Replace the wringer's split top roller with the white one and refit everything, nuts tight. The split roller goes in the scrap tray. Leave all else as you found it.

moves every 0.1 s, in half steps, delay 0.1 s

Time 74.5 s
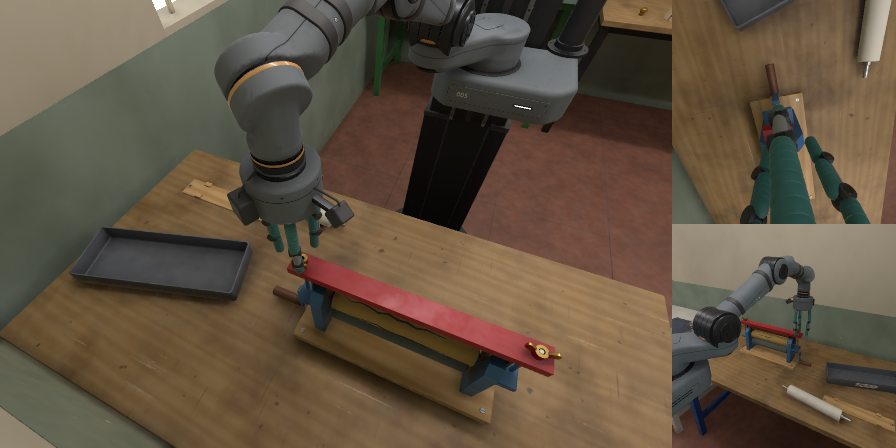C553 R484615324499600500485500599055e517530373

R523498544499514498500
R500498547501516497500
R481500542501516497500
R468500526501514497500
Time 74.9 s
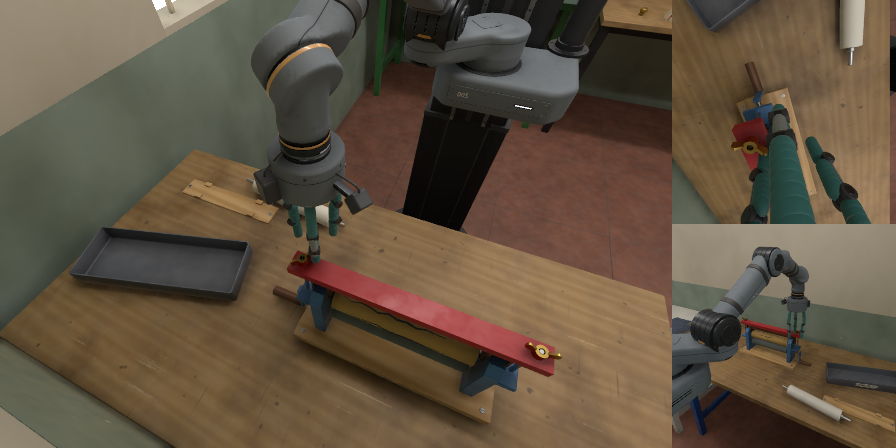C553 R490615332499600499497501600057e519523381

R459500508502514499500
R460500487500514500500
R469500471500516500500
R487500457501516502500
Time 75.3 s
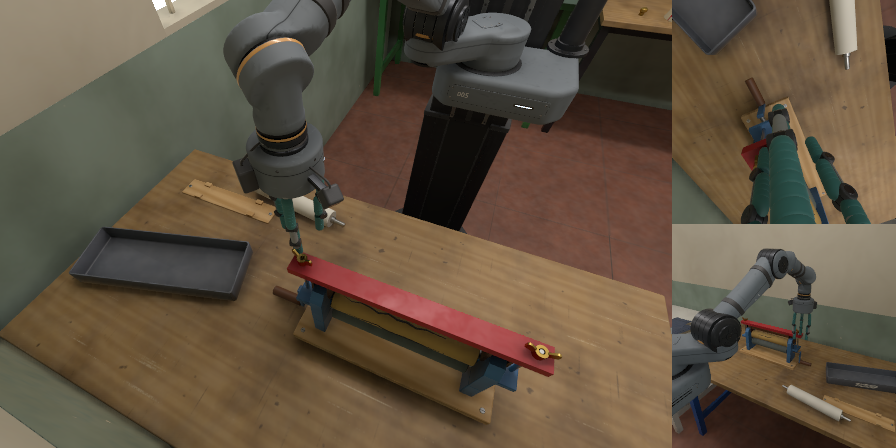C553 R483615334501600500508500600056e515525381

R504500453501516502500
R525500457500514500500
R537500467498514501500
R524500472
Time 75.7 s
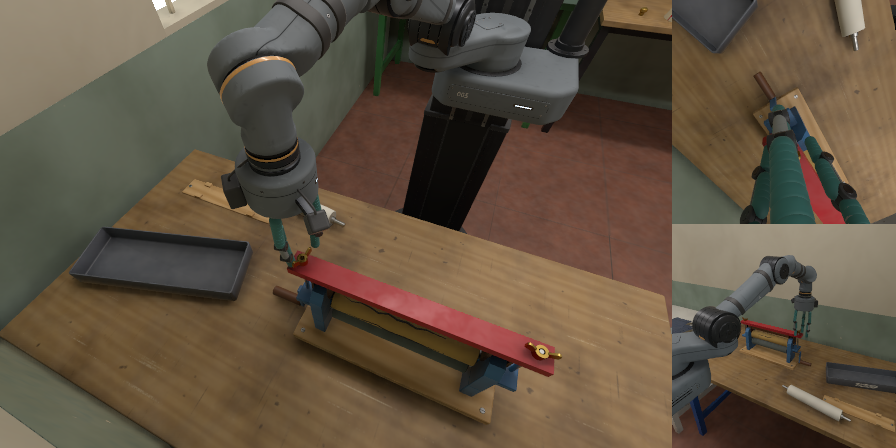C553 R483615325501600501520499598055e515530373

R506498477500502500500
R495500487
hold
R498500501
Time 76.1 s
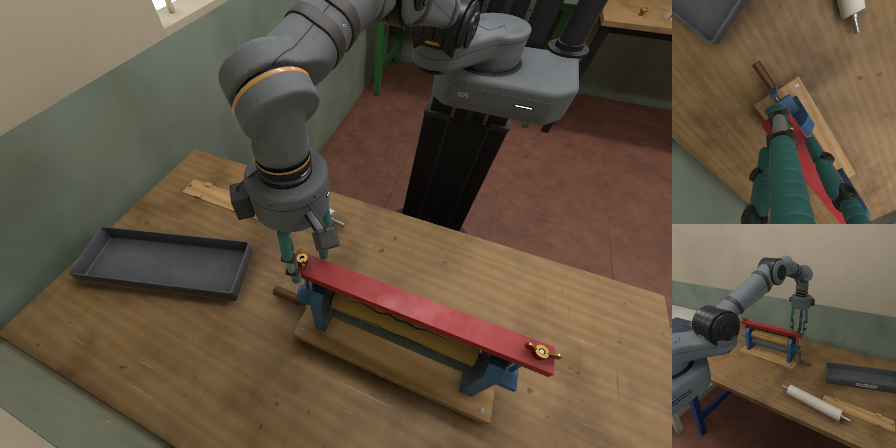C553 R485615320500600500524500597056e517532369

R501498502498500501460
R502500499500500500460
R499500498500498500460
R497500499500500500460
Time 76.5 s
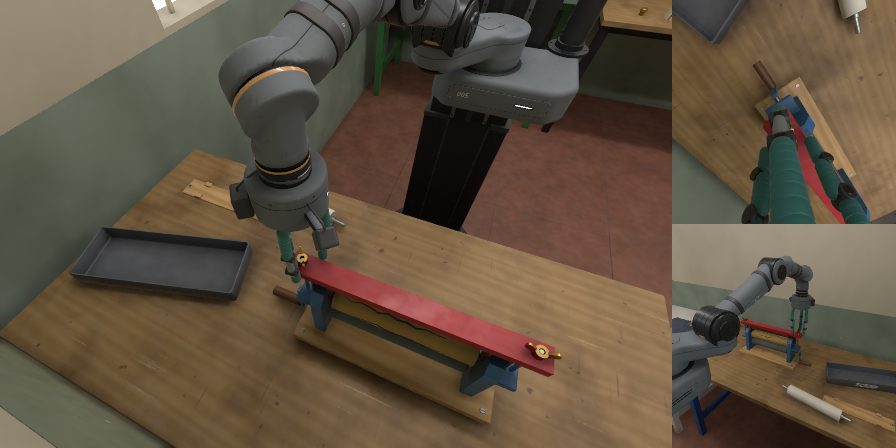C553 R485614320500600500524500597052e517532369

R500500500500500500460
R501500502500500500464
hold
hold
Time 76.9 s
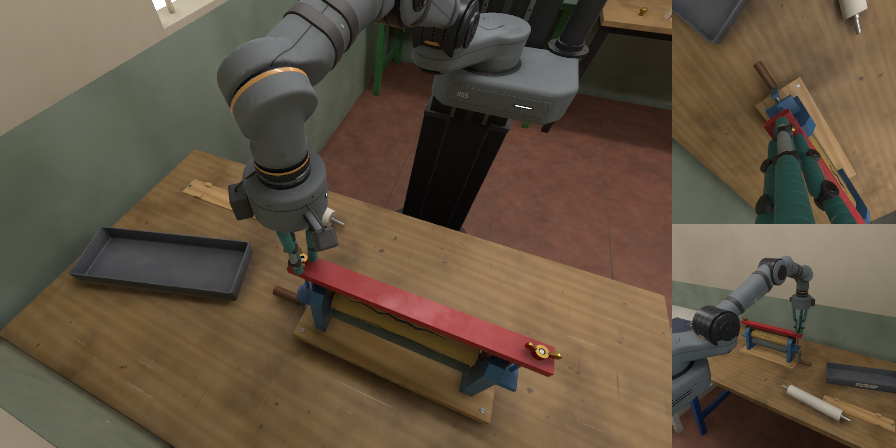C553 R485614320500600500524500597020e517532369

hold
hold
R500500500500492500500
R500500500501456502500
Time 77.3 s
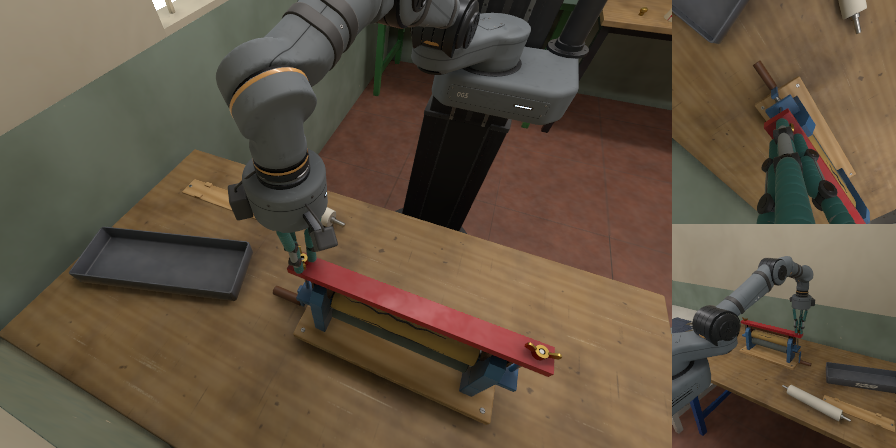C553 R485615320500600500524500597018e517532369

R500500500501416502500
R500498500501398502500
R500498500501396502500
R500498500501396502500e501506506
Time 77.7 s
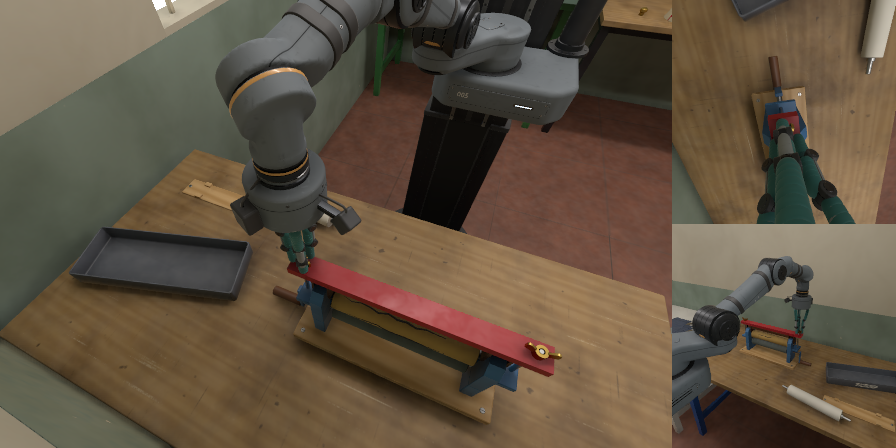C553 R485614320501600500471500596018e517532369

R500498500501396502500
R500498500498396501500
R500498500500402500500
R500496500500440500500
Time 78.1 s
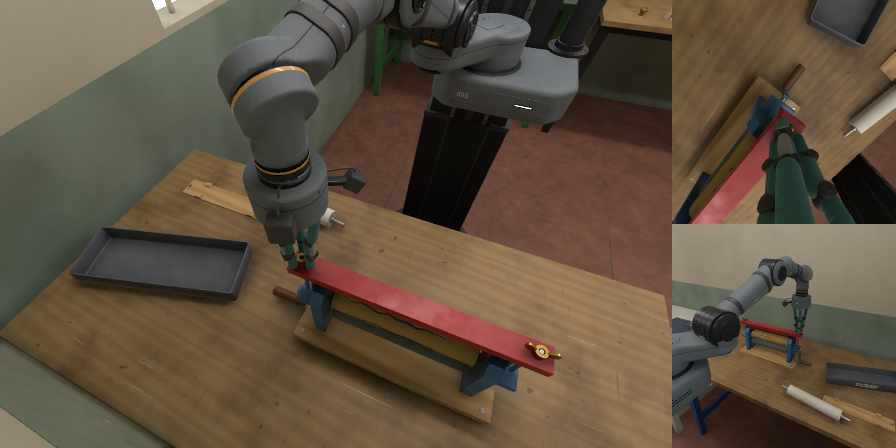C553 R485614320500600500411500546018e517533369

R500494500500480500500
R499494503
hold
R500500500
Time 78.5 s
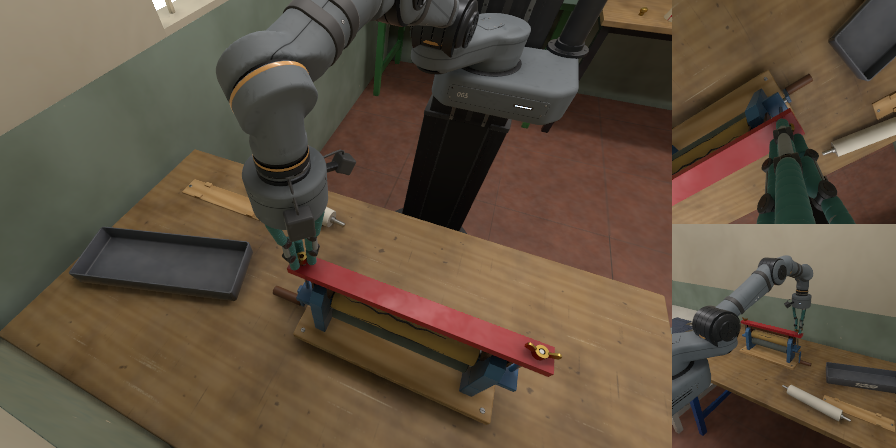C553 R485613320500600500402500520018e517532370

hold
R500498500
R499482503
R499468512
R501486545
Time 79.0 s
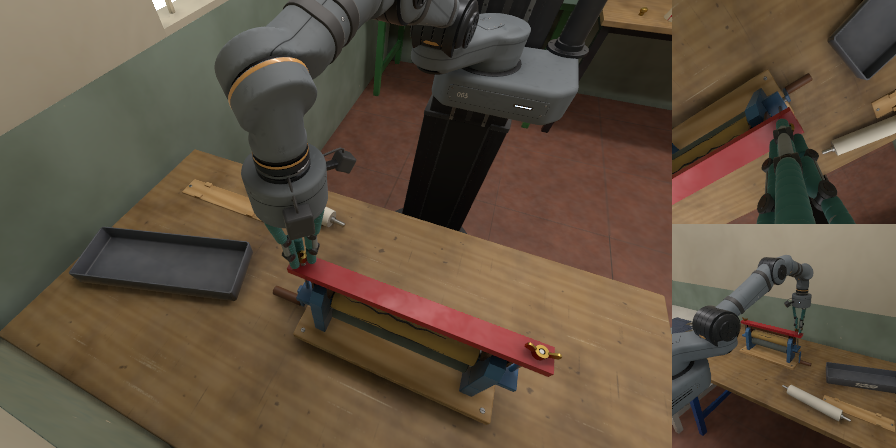C553 R485612320500600500402500520018e517531370

R501514579
R498540591
R497558590
R501574576
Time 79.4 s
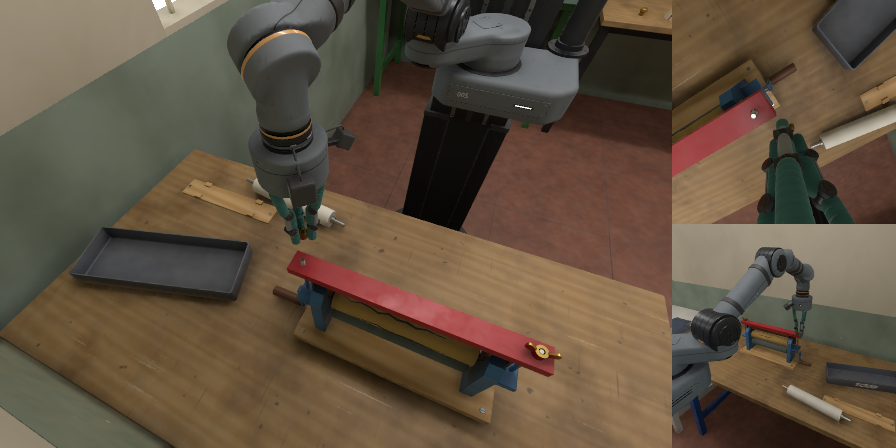C553 R485614335499600499402499520018e516523382

R502584564
R500594552e481530519
R498600539e478548509
R499604528
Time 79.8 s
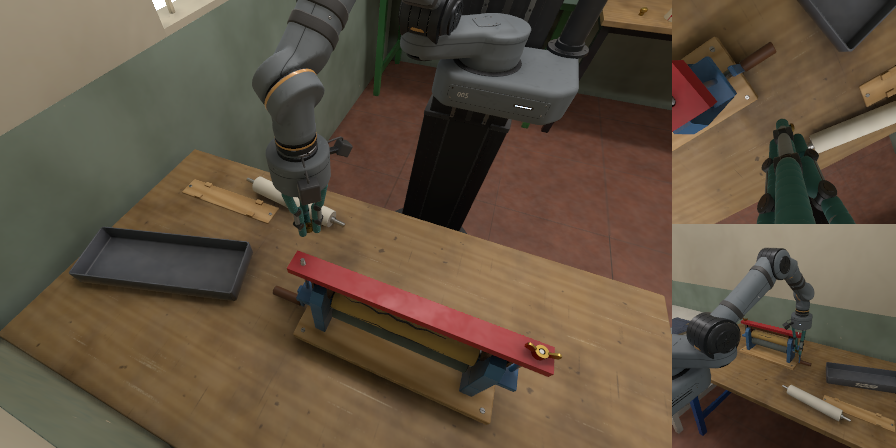C553 R485632349500600500402500520018e513525390

R501606520
R501602511
R500592504
R498570501
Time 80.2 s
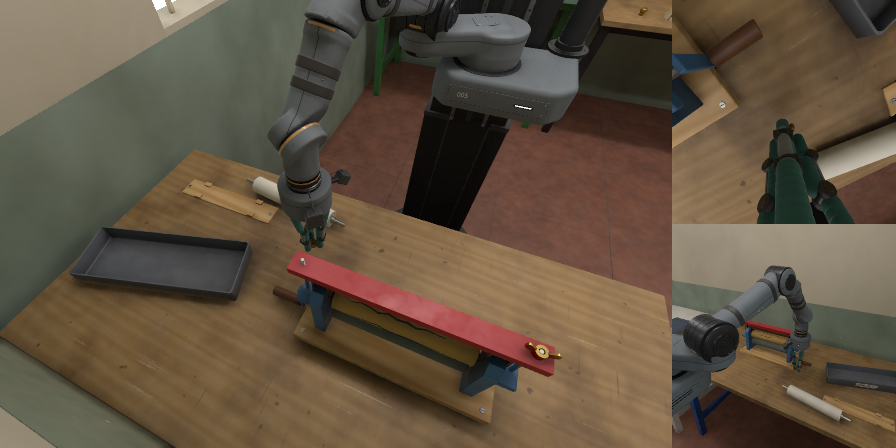C553 R485656354500600500402500520018e508539387

R499546498
R499530498
R500522500
R500512500
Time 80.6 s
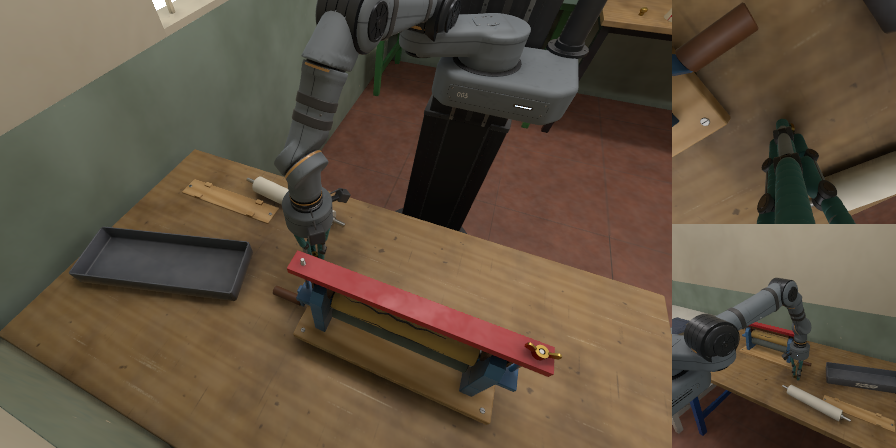C553 R485668355500600500402500520018e506548385

hold
hold
R499502498
hold
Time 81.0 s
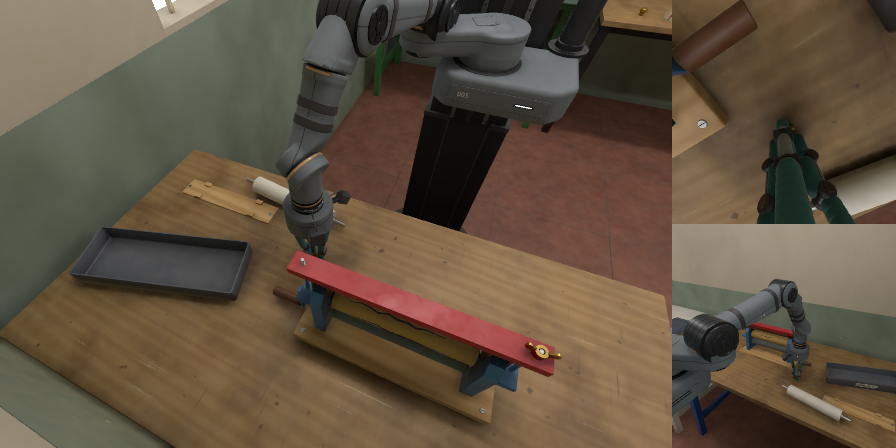C553 R485668355500600500402500520018e506548384

hold
hold
R500500500
hold
hold
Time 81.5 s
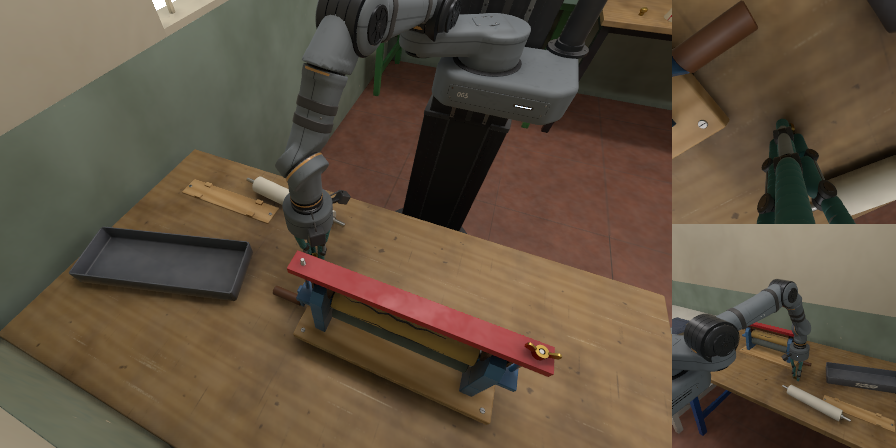C553 R485668354500600500402500520018e506548384

hold
hold
R500500500500500500516
hold
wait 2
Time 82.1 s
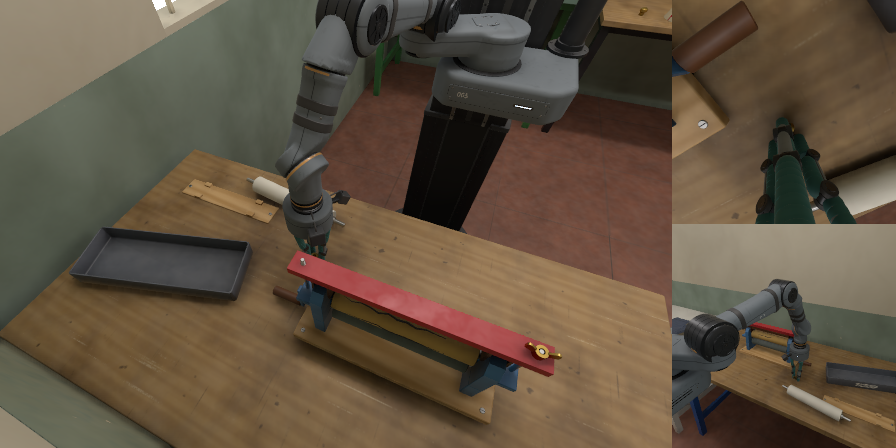C553 R485668354500600500402500520025e506548384

hold
hold
R500492500
R500476500
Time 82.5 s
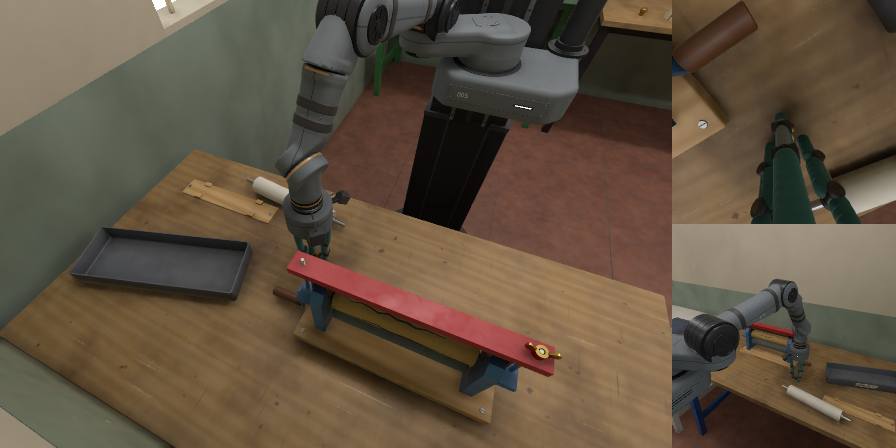C553 R485668354500600500402500520034e506548384

R501452502500500500512
R500424500
R505404497
R510396493502498499500
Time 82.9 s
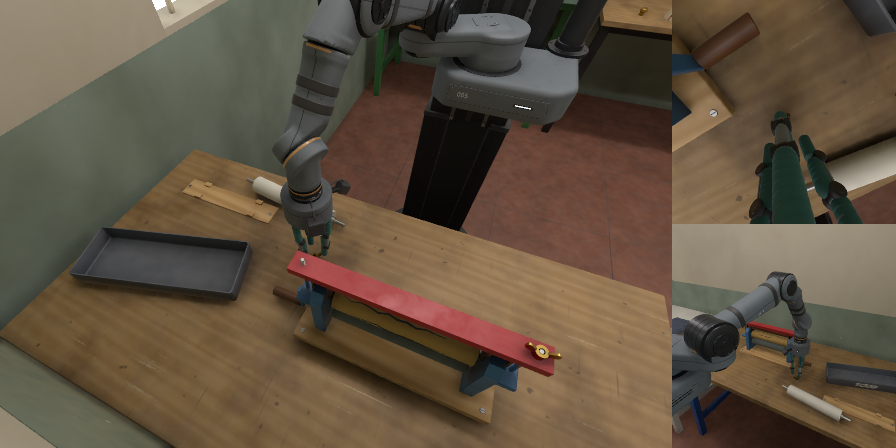C553 R485658354500600499402500520041e508540387

R518398484
R530402475502498499500
R542410464502496499500
R556420455502494499500
